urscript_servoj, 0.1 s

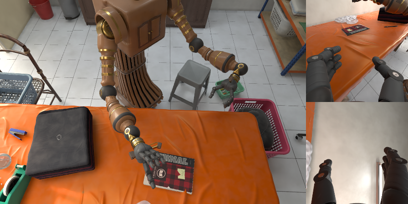R joints 34 33 71 -34 -4 45, 807 -563 1085, 93 -24 28, -19 33 92, 126, tips 0 -75 145, 23 74 147, 0 74 147, -23 74 147. L joints 49 0 53 69 -87 6, 729 21 916, 12 -93 -34, -99 -8 -13, 79, tips 0 49 145, 23 -48 147, 0 -48 147, -23 -48 147. Torso joints 658. Camera 928 -683 1878, -39 36 -84, 68 74 0
servoj([0.5986, 0.5754, 1.2457, -0.5993, -0.0712, 0.7923]) # right
rq_move(0) # right
set_thumb([0.000, -0.075, 0.145]) # right
set_index([0.023, 0.074, 0.147]) # right
set_middle([0.000, 0.074, 0.147]) # right
set_ring([-0.023, 0.074, 0.147]) # right
servoj([0.8545, 0.0037, 0.9179, 1.2075, -1.5268, 0.0968]) # left
rq_move(94) # left
set_thumb([0.000, 0.049, 0.145]) # left
set_index([0.023, -0.048, 0.147]) # left
set_middle([0.000, -0.048, 0.147]) # left
set_ring([-0.023, -0.048, 0.147]) # left
set_torso([0.658])

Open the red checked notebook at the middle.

servoj([0.6216, 0.5469, 1.2682, -0.4163, -0.2922, 0.7962]) # right
servoj([0.8542, 0.0034, 0.9188, 1.2074, -1.5271, 0.0972]) # left
rq_move(93) # left
set_thumb([0.000, 0.050, 0.145]) # left
